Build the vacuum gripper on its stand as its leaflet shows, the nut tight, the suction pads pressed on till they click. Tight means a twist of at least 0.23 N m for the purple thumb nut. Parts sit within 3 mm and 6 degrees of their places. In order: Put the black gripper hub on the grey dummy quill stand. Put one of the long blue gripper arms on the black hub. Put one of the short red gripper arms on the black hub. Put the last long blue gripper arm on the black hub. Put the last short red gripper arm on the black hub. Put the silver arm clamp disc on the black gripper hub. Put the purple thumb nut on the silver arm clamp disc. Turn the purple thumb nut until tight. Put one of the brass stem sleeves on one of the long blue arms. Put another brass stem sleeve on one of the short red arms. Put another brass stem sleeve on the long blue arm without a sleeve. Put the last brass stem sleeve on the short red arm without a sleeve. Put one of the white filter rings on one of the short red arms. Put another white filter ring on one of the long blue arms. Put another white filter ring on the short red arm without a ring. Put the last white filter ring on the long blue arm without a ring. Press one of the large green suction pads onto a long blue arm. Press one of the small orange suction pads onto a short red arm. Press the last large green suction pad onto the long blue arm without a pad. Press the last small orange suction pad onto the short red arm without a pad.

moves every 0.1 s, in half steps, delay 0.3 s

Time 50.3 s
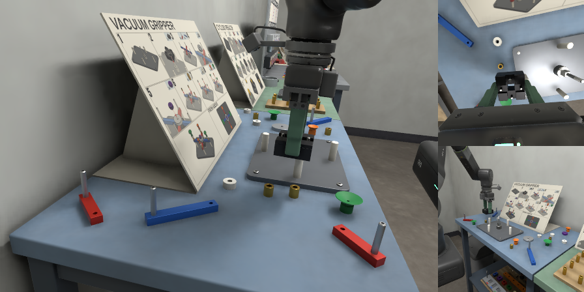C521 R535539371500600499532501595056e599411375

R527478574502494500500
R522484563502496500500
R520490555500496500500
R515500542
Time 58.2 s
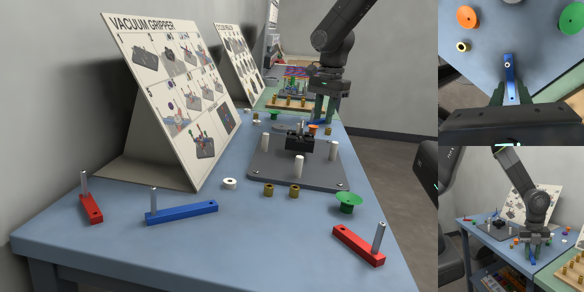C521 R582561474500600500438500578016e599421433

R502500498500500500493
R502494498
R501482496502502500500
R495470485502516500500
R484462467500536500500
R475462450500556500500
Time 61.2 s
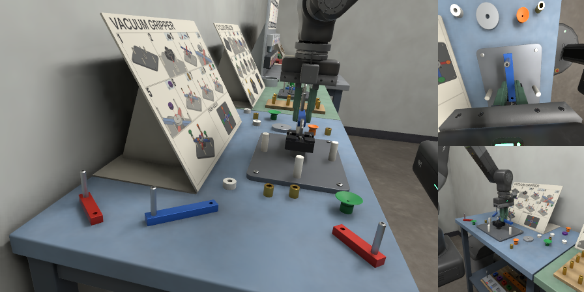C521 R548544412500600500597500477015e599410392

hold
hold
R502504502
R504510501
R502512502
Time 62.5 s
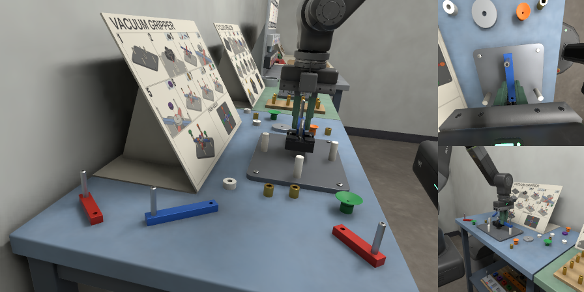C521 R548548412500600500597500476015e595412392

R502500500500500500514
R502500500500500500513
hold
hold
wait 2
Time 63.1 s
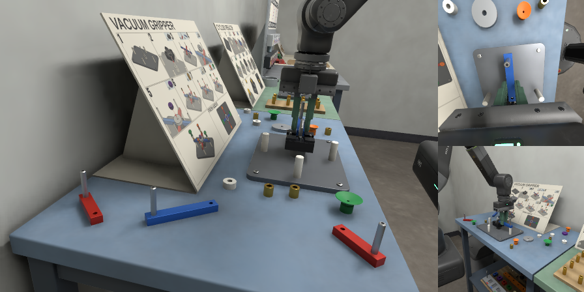C521 R548549412500600500597500476015e595412392

R502492500
R502482500
R500462498500498500500
R495438495
R481434478500494500500
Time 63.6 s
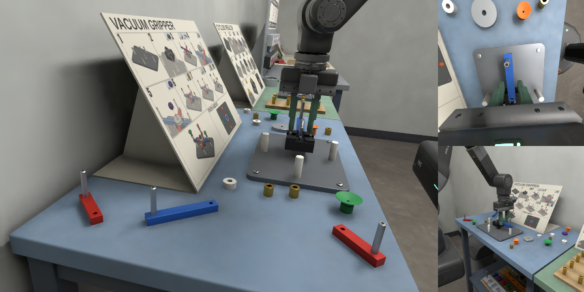C521 R548548412500600500597500476028e596412392

R456448448500486500500
R434470426500478500500
R426486418500476500500
R426498416500476500500
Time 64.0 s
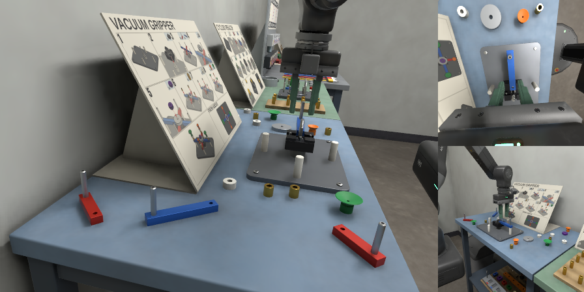C521 R546537410500600500598500478028e603408391

R426504416500476500500
R426506418498476500500
R426508418498476500500
R425510420498478500500
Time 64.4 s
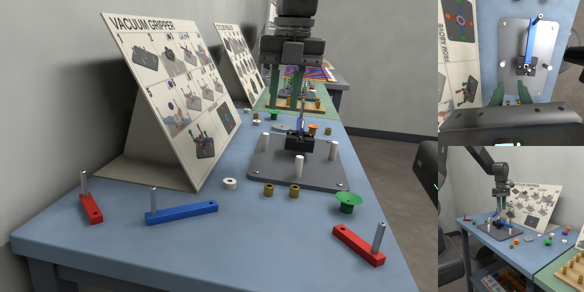C521 R529534391500600501600500497028e595412382

R421512423498478500500
R420514426498476502500
R418514428500476502500
R417516432500478500500
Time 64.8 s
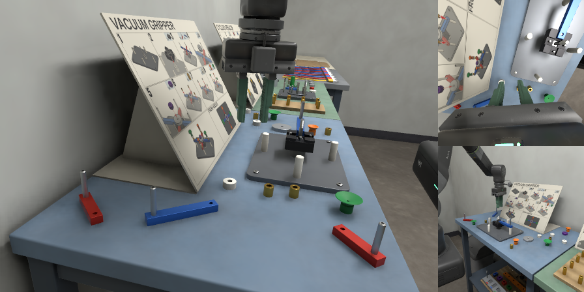C521 R515535376500600500599500512028e586418376

R414516435498478500500
R409518442498476502500
R406520447498476502500
R406522455500478502500
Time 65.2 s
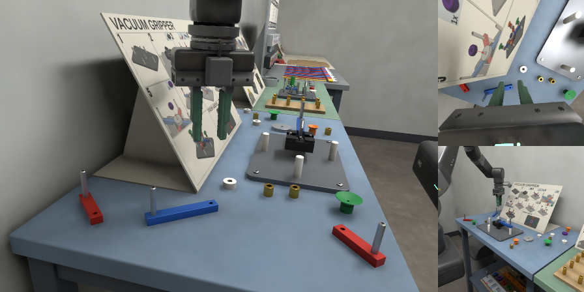C521 R497539360501600501596499529028e574429367

R406522464500478500500
R412524472498480500500
R421526485498482502500
R443526492498488502500
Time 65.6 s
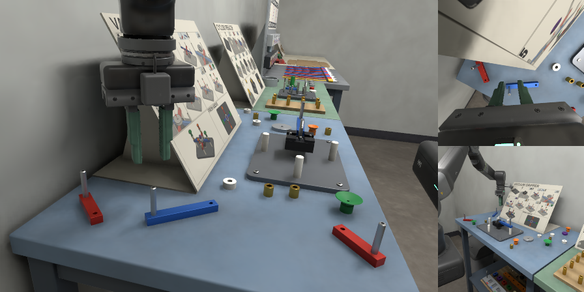C521 R477543349500600501589499545028e560445360

R469532499500492502500
R488530501
R496522501
R500512502
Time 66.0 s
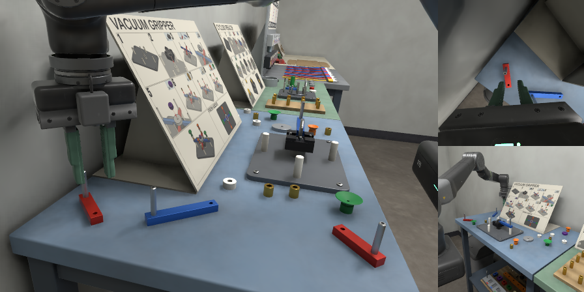C521 R460549344500600500583499556028e549466357

hold
hold
hold
hold
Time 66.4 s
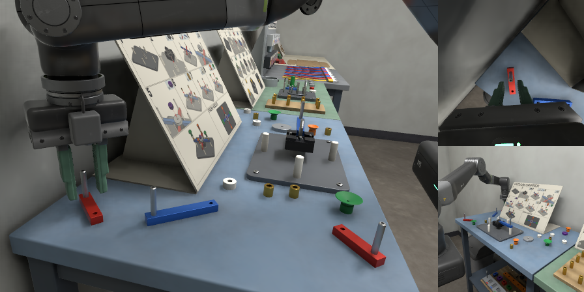C521 R458555344500600501582500557028e547471357

hold
R505496503
hold
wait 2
R502506502
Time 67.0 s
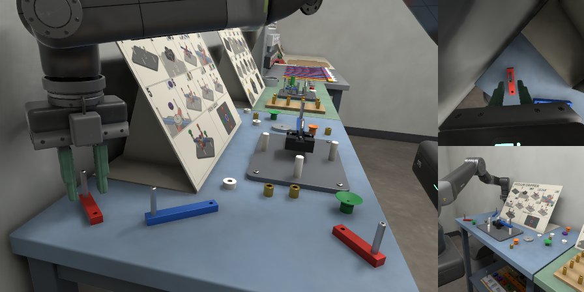C521 R458555345500600501582500557028e547470357

R502514502
R502520502
R502522502
R502520502
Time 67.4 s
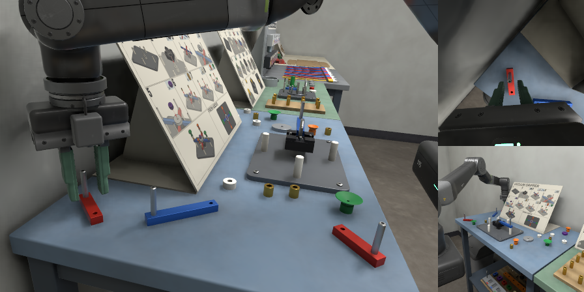C521 R458556345500600501582500557028e547471357

R502514502498500500500
hold
hold
hold
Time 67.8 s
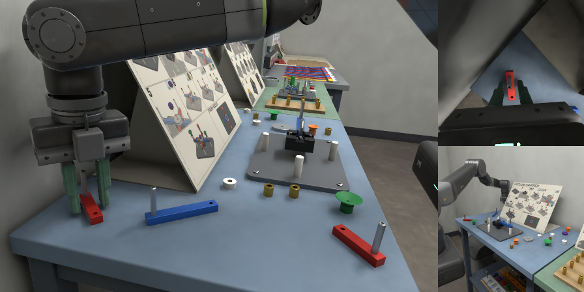C521 R458560345500600500582500557028e546473356

R502498500500500500480
hold
hold
hold
hold
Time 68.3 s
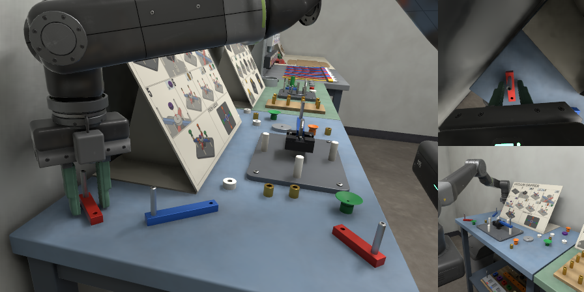C521 R458561345500600500582500557028e546473357

hold
R504492501
R504482501
R515464503500502498500
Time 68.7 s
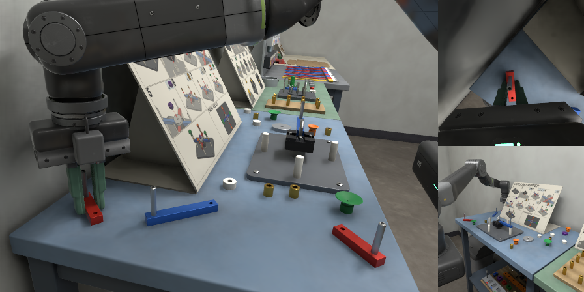C521 R458561345500600500582500557015e546473357

R531448503497502497500
R554436504493502497500
R575432508493502495500
R589436515493500495500
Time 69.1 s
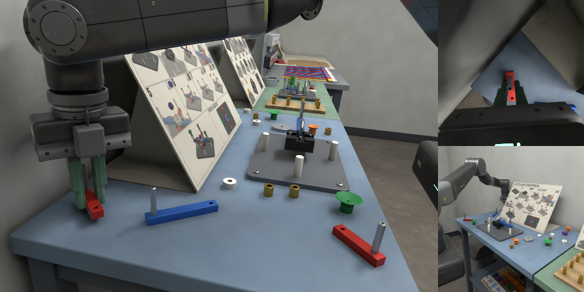C521 R460556345501600500582500557015e548466357

R595444522495496495500
R595454532495490495500
R594466543497486497500
R590478556500480498500
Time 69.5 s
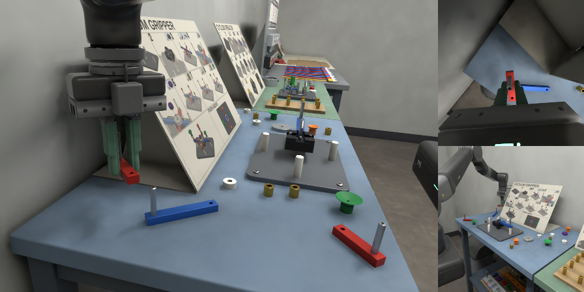C521 R476543347503600494583501556015e560444362

R585486567502476500500
R579494577502474500500
R574498584502472502500
R571502587505470503500
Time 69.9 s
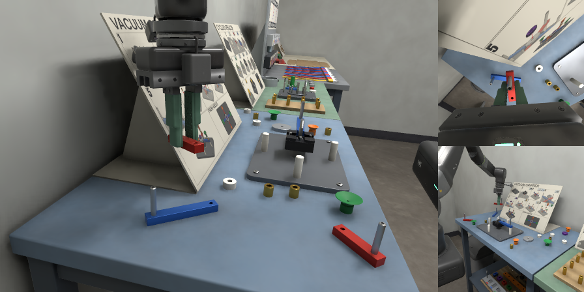C521 R495537356505600493575501566015e573429368

R567502588505468503500
R567504588505468503500
R565504588503468503500
R563504582503468503500
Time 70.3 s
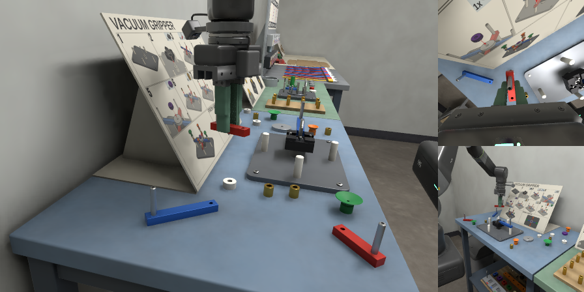C521 R510537374504600496560500580015e582420376

R559504573503472503500
R555504562503476503500
R549506553503480503500
R538510541500484502500
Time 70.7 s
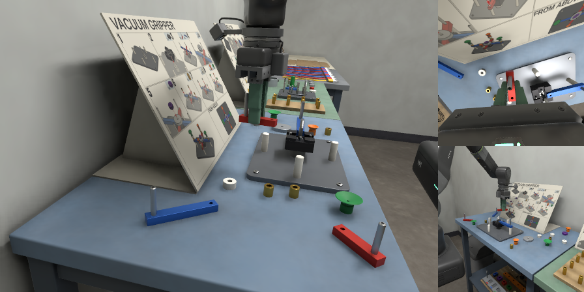C521 R523538392502600499539500592015e589415384

R527516529500488502500
R516516517
R508514507500498500500
R502508502
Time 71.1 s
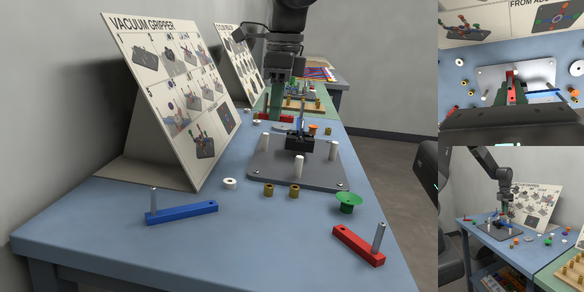C521 R532541402500600499526500597015e593413388

hold
R502500500
hold
hold
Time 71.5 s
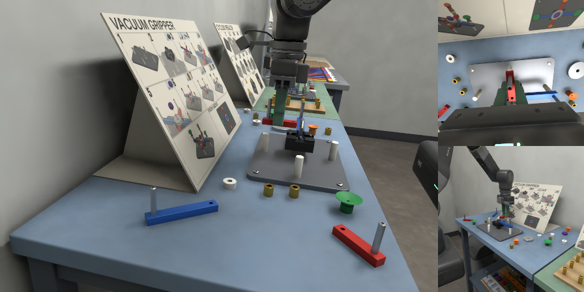C521 R534543404500600500524500597015e591414388

hold
hold
hold
R502500500
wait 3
R502502500
R502508500500498500500
R502512500
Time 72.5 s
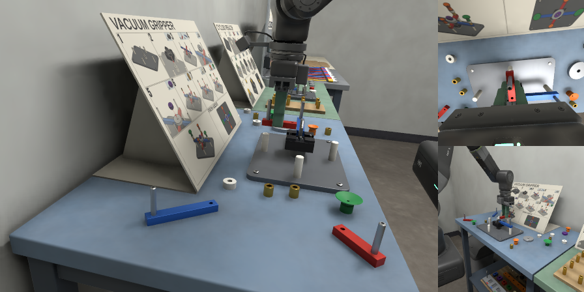C521 R534544403500600500524500597015e591414388

R502512500
R502510500
R502508500
R502508502
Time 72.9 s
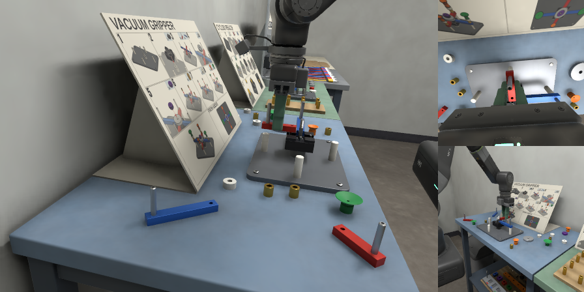C521 R534546403500600500523500597015e590415388

R502508502
hold
R502500500
hold
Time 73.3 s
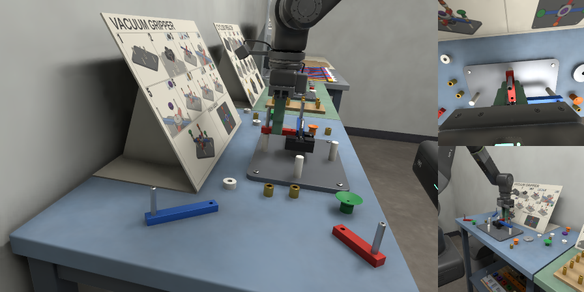C521 R534548403500600500523500597015e588416388

hold
R502500500500500500514
R502500500500500500513
hold
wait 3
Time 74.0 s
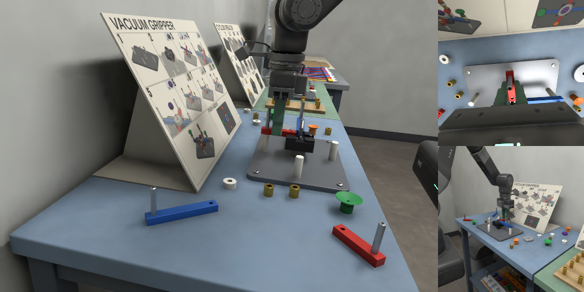C521 R534548403500600500523500597028e588416388

R502492500
R502480500
R502460502
R502438502
R496424491500498500500
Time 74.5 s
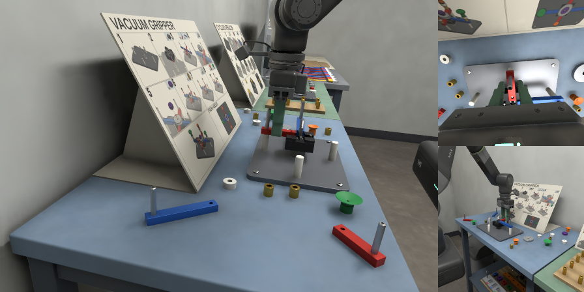C521 R534547403500600500523500597028e589415388

R486422474500492500500
R471446453500484500500
R453484428500476500500
R444514414500472500500
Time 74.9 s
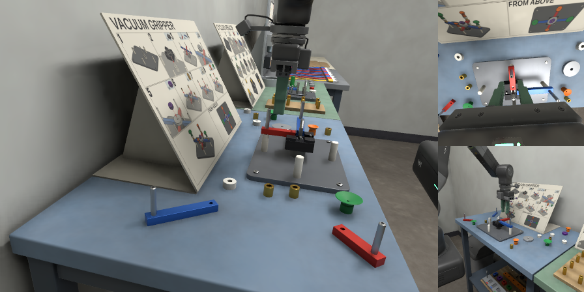C521 R533534402500600500522500598028e596411388

R441526409500470500500
R441530411500470500500
R444532412500470500500
R444534414498470500500
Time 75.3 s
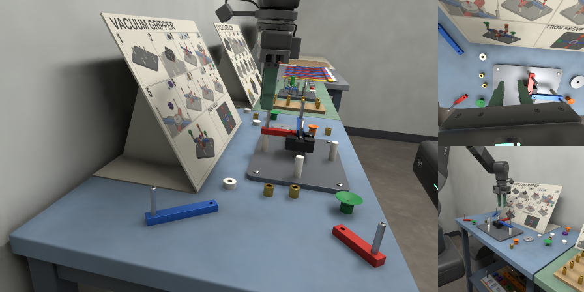C521 R521533384500600500502500600028e592414380

R444536414498472502500
R444536416498472502500
R447534418498472500500
R452534425500476500500
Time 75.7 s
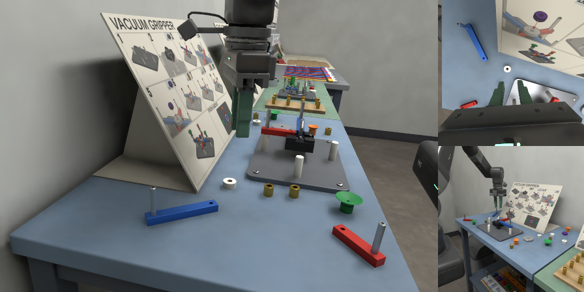C521 R508540366501600500480500598028e580423370

R459532435500478502500
R471530453498484502500
R484532475498490500500
R494530491
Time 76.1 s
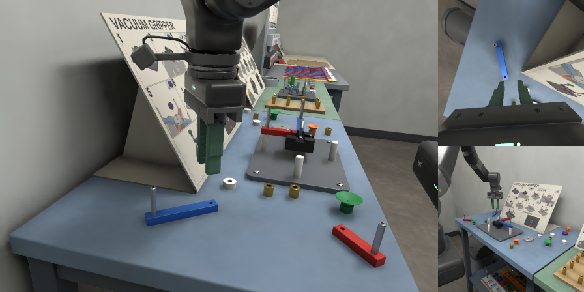C521 R497548349501600501462499592028e571433360

R500520498
R502510500
hold
R502500502
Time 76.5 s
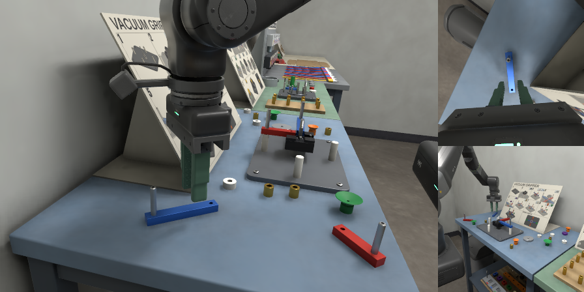C521 R495554345501600500458500591028e567438357

hold
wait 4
R503496503
hold
R502498502
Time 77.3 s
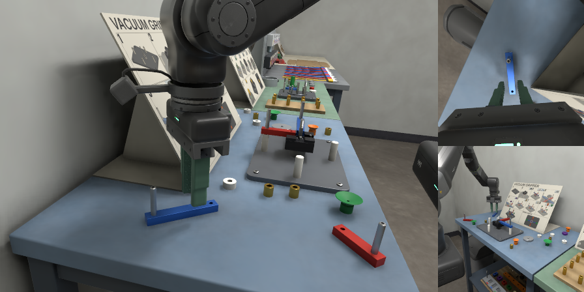C521 R495555345500600500458500591028e567439357

hold
hold
R502504502
R500514502
R500522502
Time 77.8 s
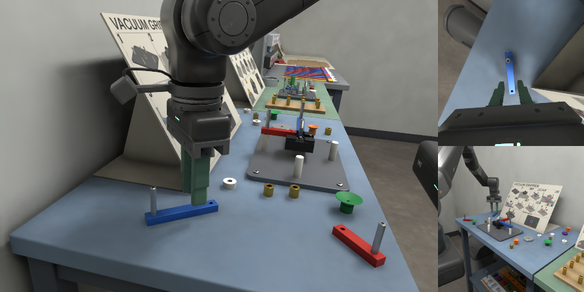C521 R495555346500600500458500591028e567438357

R502526500
R502520500
R502512502
hold
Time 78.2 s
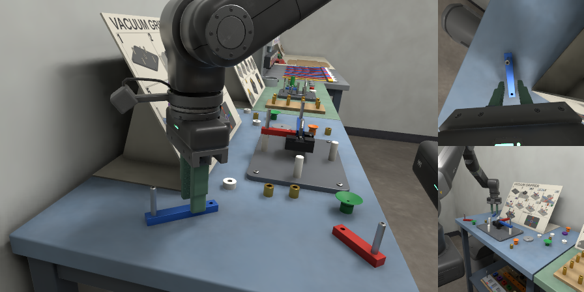C521 R495559346500600500458500591028e565441357

R502500502
hold
hold
R502498502500500502480
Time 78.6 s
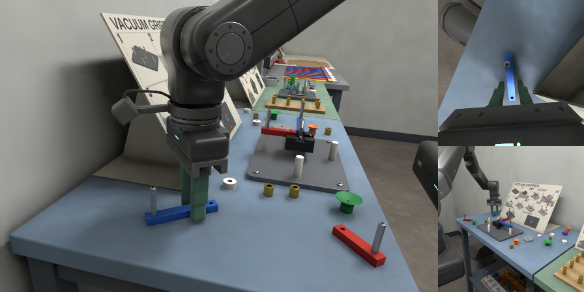C521 R495561346500600500458500591028e564442357

hold
hold
hold
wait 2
R502492502
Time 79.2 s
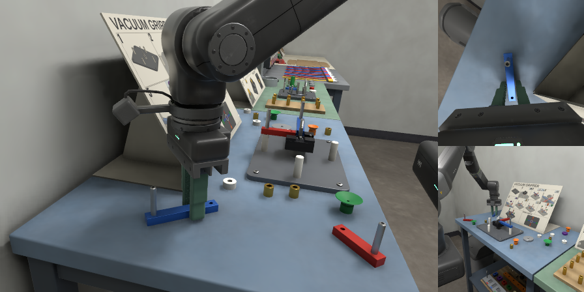C521 R495561346500600500458500591015e564441356

R502484502
R510472508500494500500
R526462523500486500500
R546458541500476500500
R562460556500468500500
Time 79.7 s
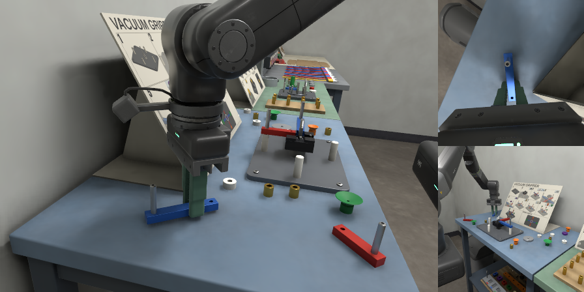C521 R495559346500600500458500591015e566440357

R571466562500464500500
R576470567500462500500
R577474569500460498500
R576476567500460498500
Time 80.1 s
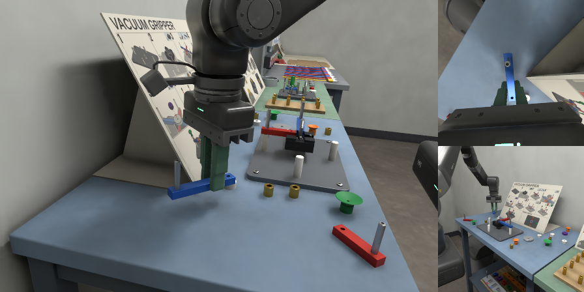C521 R505551355499600500441500581015e575428364

R574480567500460500500
R574482565502462500500
R569484562502464500500
R562486556500468500500
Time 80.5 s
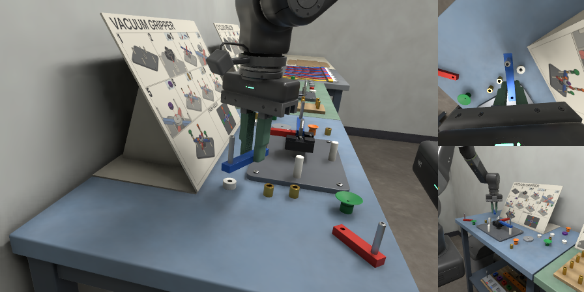C521 R521546369500600499420500560015e586419372

R554488549500472500500
R548492543500476500500
R540494534500480500500
R530498526502484500500
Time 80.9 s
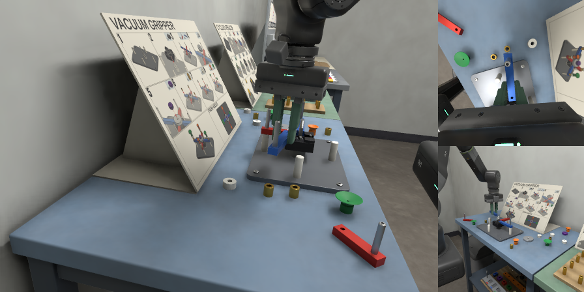C521 R535543382500600500407500538015e595413379

R520502518502490500500
R510506508500496500500
R505506503
hold
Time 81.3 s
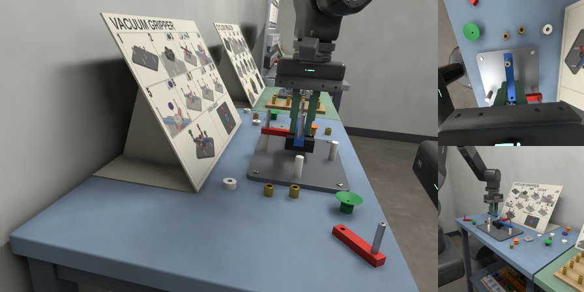C521 R542542388500600500403500524015e599411381

hold
hold
hold
hold
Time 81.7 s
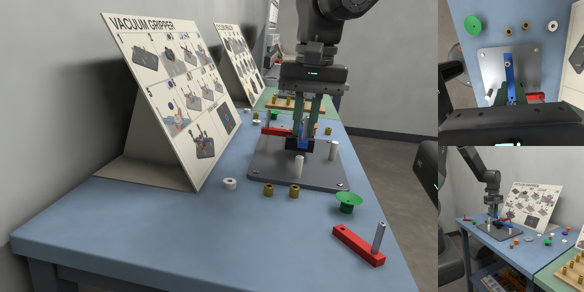C521 R543544389500600500403500524015e598411381

R500500500
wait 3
R502504500500498500500
R502510500
R500512500
R500510500
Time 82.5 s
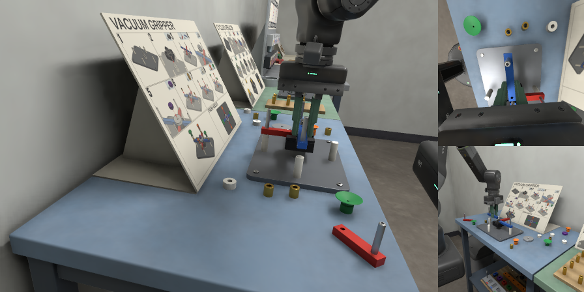C521 R543544389500600500403500523015e597411381

R500510500
R502510502
R502510502
R502508502
